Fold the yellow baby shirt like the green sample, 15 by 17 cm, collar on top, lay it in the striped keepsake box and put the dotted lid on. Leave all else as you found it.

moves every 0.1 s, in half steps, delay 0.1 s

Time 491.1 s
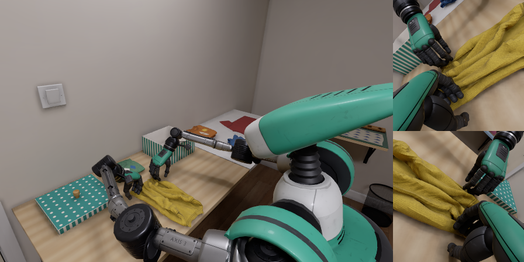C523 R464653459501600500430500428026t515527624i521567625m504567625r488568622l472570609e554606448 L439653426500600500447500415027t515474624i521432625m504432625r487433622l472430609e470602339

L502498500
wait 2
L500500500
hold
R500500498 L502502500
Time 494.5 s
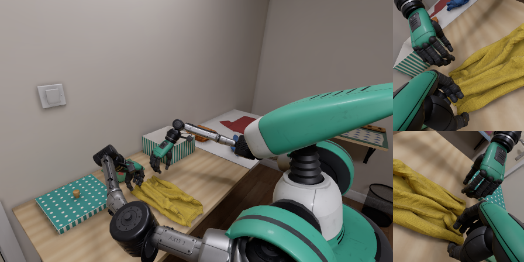C523 R466641457500600501426501432027t515526624i521568625m504568625r488569622l472570609e559604452 L440642427500600500451500413027t515474624i521433625m504432625r487433622l472430609e468598337

R529474475498524500500 L487480457500478500500e481494436
R529480473498524500500 L484480453500474500500
R530486471500524500500 L485482449500470498500
R528494466500526500500 L484484442500468498500
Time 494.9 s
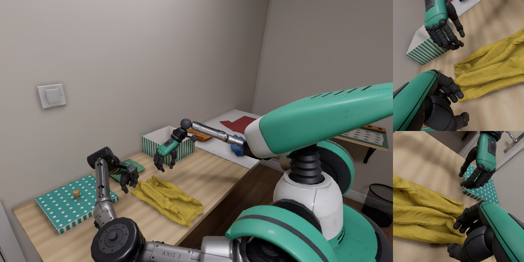C523 R471636452500600500416500446027t515526624i521568625m504568625r488569622l472570609e569607458 L437638418500600500467500406027t515474624i521433625m504432625r487433622l472430609e464598324

R529498464500526500500 L482482440500466500500
R530502459498528500500 L482482440500466500500
R533500453498530500500 L482484440500466500500
R534502447498534500500e534502512 L482486440500466498500
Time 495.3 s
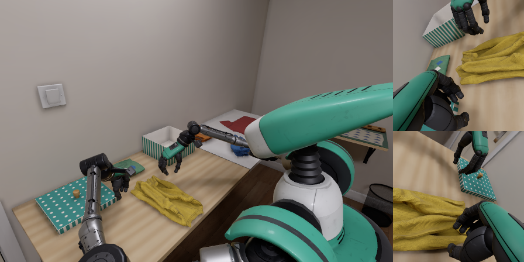C523 R476635445500600501408500461027t515526624i521568625m504568625r488569622l472570609e578610461 L434635407500600500488500401027t515474624i521433625m504432625r487433622l472430609e462597308

R532502445500534500500 L482488440500466498500
R532502443500536498500 L484488442498468500500e508484441
R533502439498536498500 L485488447500468500500e509484447
R533502439498536500500 L484488453500472500500e510486455
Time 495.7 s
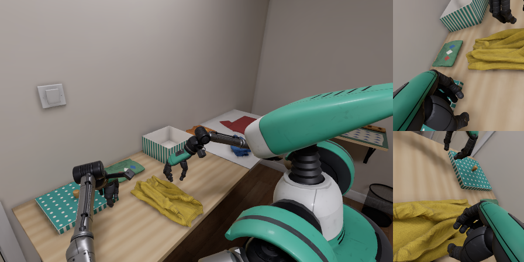C523 R484636432500600501401500488027t515526624i521568625m504568625r488569622l472570609e584611463 L429632393500600500515500401027t515474624i521433625m504432625r487433622l472430609e464595295

R533504441500536500500 L485492457500474500500
R530504442500536500500 L488494463500478500500
R530504444498534500500 L491494470500482500500
R527504448498532498500 L494494479498488500500
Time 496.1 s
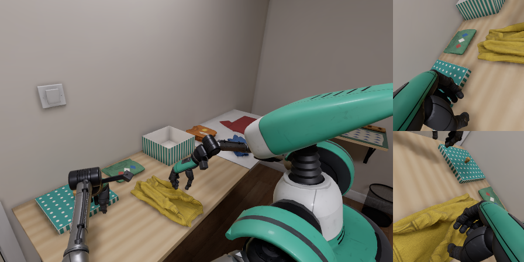C523 R490636420499600500401499514027t515526624i521568625m504568625r488569622l472570609e584612462 L426631385500600501533501406027t515474624i521433625m504432625r487433622l472430609e466593286

R526504454500530498500 L497496485498494500500
R523506463500526498500 L499498494500498500500
R522506469500524500500
R519510475500522500500
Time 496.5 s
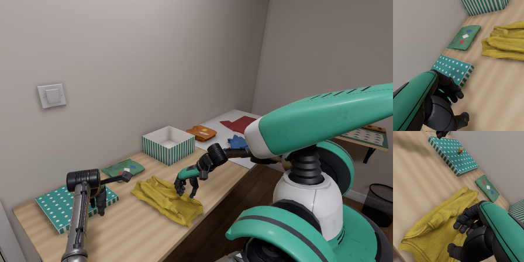C523 R495637412500600500405500532027t515526624i521568625m504568625r488569622l472570609e579615460 L426630382500600500537500407027t515474624i521433625m504432625r487433622l472430609e467593283

R516514478500520500500
R516520480500518498500
R515526482500518498500
R513528484500516500500e492510490
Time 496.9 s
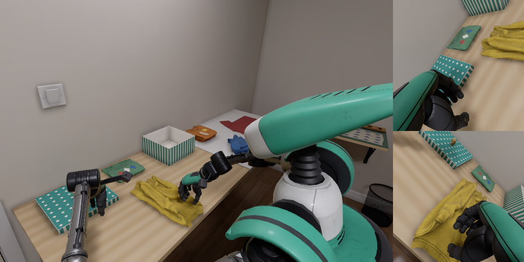C523 R499641407500600500412500547027t515526624i521568625m504568625r488569622l472570609e575617457 L426630382500600500537500407027t515474624i521433625m504432625r487433622l472430609e467593283

R513526486500514500500
R510520492500510500500
R505514493500506500500
R503508496500504500500
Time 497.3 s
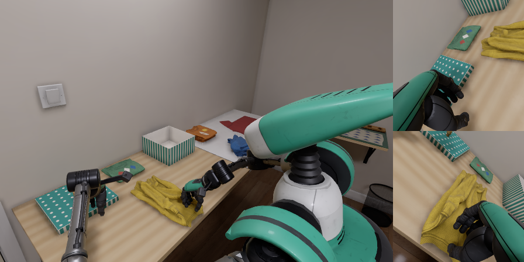C523 R501646404500600500416500555027t515526624i521568625m504568625r488569622l472570609e574620455 L426630382500600500537500407027t515474624i521433625m504432625r487433622l472430609e467593283

hold
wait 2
R500502502
R498508502
R496518501500502500500
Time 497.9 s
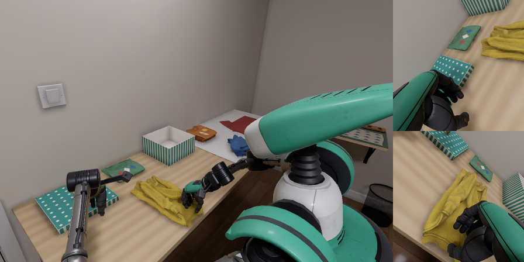C523 R501647404500600500417500556027t515526624i521568625m504568625r488569622l472570609e574620455 L426630382500600500537500407027t515474624i521433625m504432625r487433622l472430609e467593283

R496524501500504500500
R496526501
R494524501502504500500
R496518501
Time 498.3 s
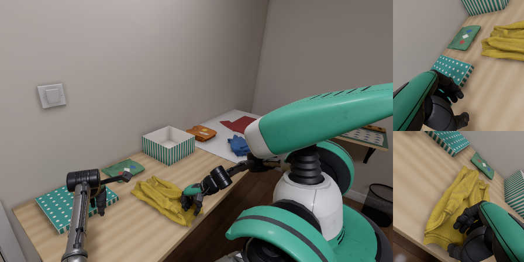C523 R500651404500600500418500557027t515526624i521568625m504568625r488569622l472570609e575622454 L426630382500600500537500407027t515474624i521433625m504432625r487433622l472430609e467593283

R498512500500502500500
hold
R500502500
hold
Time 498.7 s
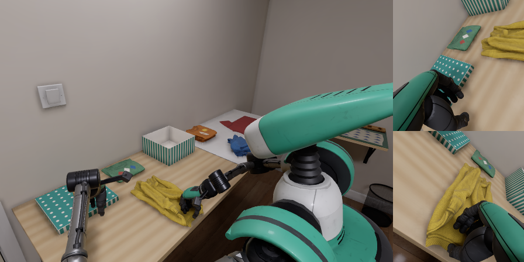C523 R499654404500600500419500559027t515526624i521568625m504568625r488569622l472570609e575623454 L426630382500600500537500407027t515474624i521433625m504432625r487433622l472430609e467593283

hold
R500502500
R500504500
R500506500
R500506500
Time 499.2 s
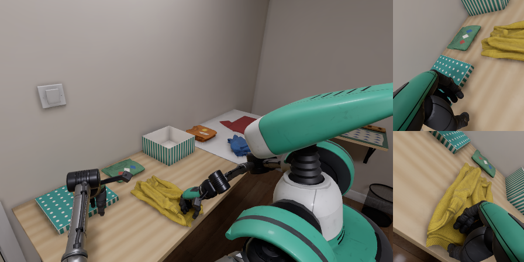C523 R499655404500600500419500559027t515526624i521568625m504568625r488569622l472570609e575623454 L426630382500600500537500407027t515474624i521433625m504432625r487433622l472430609e467593283

R502508500
Ri500501501
R500506500
Rm500501500
hold
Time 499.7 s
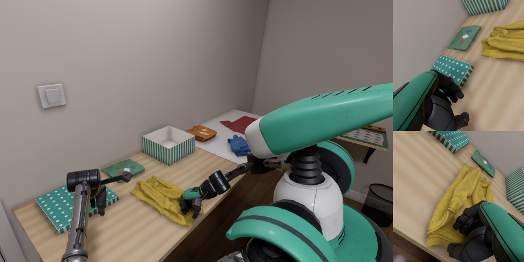C523 R499655404500600500419500559027t515525624i521567625m504568625r488569622l472570609e575624454 L426630382500600500537500407027t515474624i521433625m504432625r487433622l472430609e467593283

R502506500i500502500
Ri500503500m500501501
Rt499499500
hold
Ri500502501
hold
Rt500504500i500497500m500496500r500494500l500495500
R498506502i500495500m500495500
R497506504t500504500r500494500l500495500
R497506504t500504500i500495500m500495500r500494500l500495500
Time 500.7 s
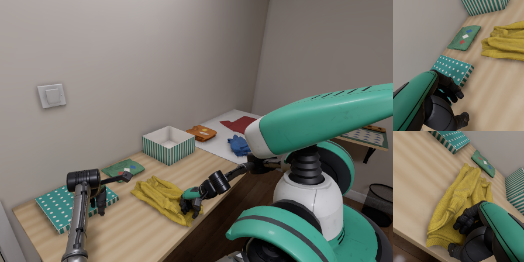C523 R499655405499600500419499559023t515528624i521566625m504565625r488565622l472567609e575624454 L426630382500600500537500407027t515474624i521433625m504432625r487433622l472430609e467593283

R498506502t500504500i500495500m500495500r500494500l500495500
R498504502t500504500i500495500r500494500l500495500
R498506502t500504500i500495500m500495500r500494499l500495500
R498506502t500504500i500495500m500495500r500494499l500495500
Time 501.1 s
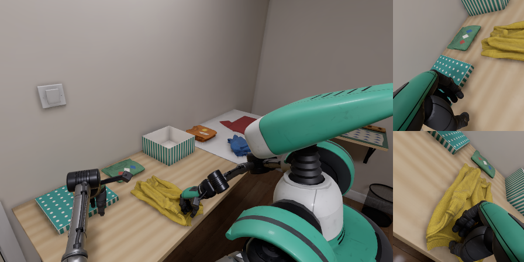C523 R498655405500600500419499559015t515531624i521561625m504560625r488559622l472562609e575623454 L426630382500600500537500407027t515474624i521433625m504432625r487433622l472430609e467593283

R498506502t500504500i500495500r500494500l500495500
R498506502t500505500i500495500m500495500r500495500l501495500
R498506502t500505500i500495500m500495500r500495500l501495500
Rt500505500i500494500m500495500l500495500
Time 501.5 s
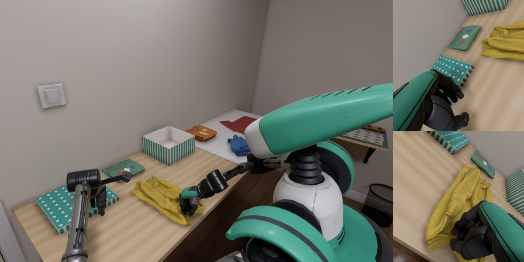C523 R497655406500600500419499559004t515536624i521555626m504555625r487551622l472555609e575623454 L426630382500600500537500407027t515474624i521433625m504432625r487433622l472430609e467593283

Rt500506500i500494499m500495500l500496500
Rt500508500i500494499m500495500l500497500
Rt501511497i500493498m500498499
R502506500t503529488i498483493m501492496
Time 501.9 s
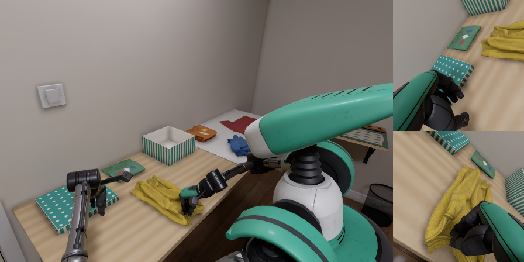C523 R497655406500600500419499559000t515537626i521552626m504550626r487547622l472550609e574623454 L426630382500600500537500407027t515474624i521433625m504432625r487433622l472430609e467593283

Rt506543476i497475488m501488493
Rt507547471i495473486m501486492
Ri493477487
Rt507545472i495475486
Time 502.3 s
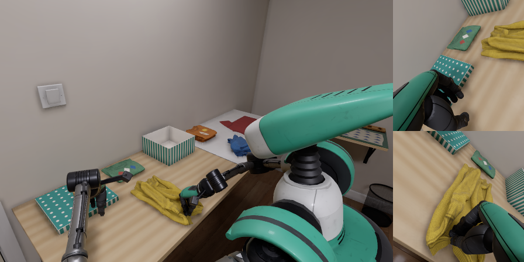C523 R497655406500600500419500559000t514540625i523549625m506550626r487547621l472549609e575623454 L426630382500600500537500407027t515474624i521433625m504432625r487433622l472430609e467593283

hold
R500496500
R500492500
R500484502500502500500
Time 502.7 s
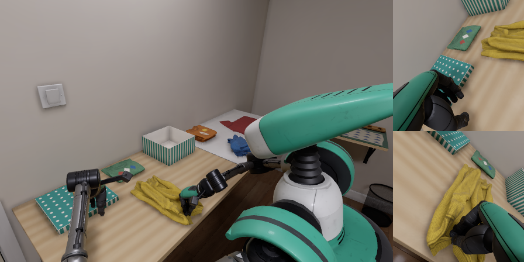C523 R497655406500600500419500559000t514542625i522549625m504550626r487547621l472549609e574623454 L426630382500600500537500407027t515474624i521433625m504432625r487433622l472430609e467593283

R500474502i496476487
R497468504
R495466503498500498500
R491464506
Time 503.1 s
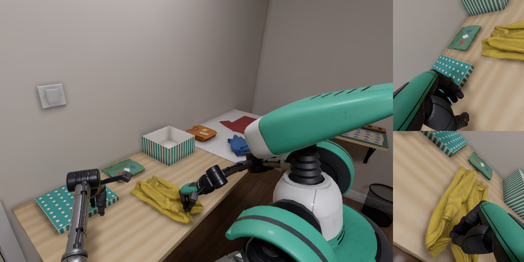C523 R497650406500600500420500559000t513543624i522548625m504551626r487547621l472549609e573622454 L426630382500600500537500407027t515474624i521433625m504432625r487433622l472430609e467593283

R488464510498500498500
R483462513498500498500m501485492
R481462515496500497500
R479464515496500497500
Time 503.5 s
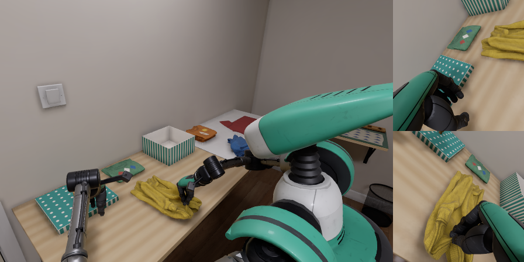C523 R494643408502600499419502559000t513543624i522548625m504551626r487547621l472549609e570619454 L426630382500600500537500407027t515474624i521433625m504432625r487433622l472430609e467593283

R479466515499500496500
R476470518499500496500
R474472522496500497500e487478502
R469472525496500497500e487476502
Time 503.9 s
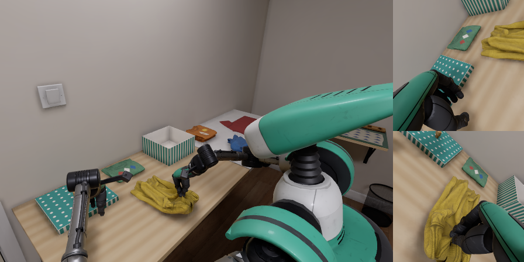C523 R490636412505600497420506559000t513543624i522548625m504551626r487547621l472549609e567616453 L426630382500600500537500407027t515474624i521433625m504432625r487433622l472430609e467593283

R465472528496500497500
R460474530497498495500
R460476530497498495500
R462476530496498497500
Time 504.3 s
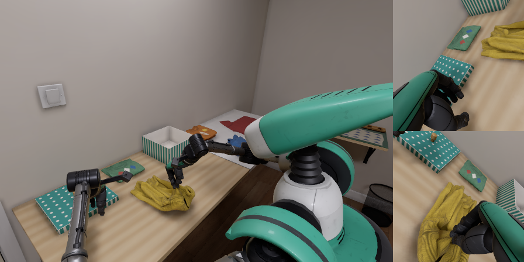C523 R484631417507600495420509559000t513543624i522548625m504551626r487547621l472549609e564611453 L426630382500600500537500407027t515474624i521433625m504432625r487433622l472430609e467593283

R467482527496498497500
R472484521498500498500
R481490515498500498500
R490494510
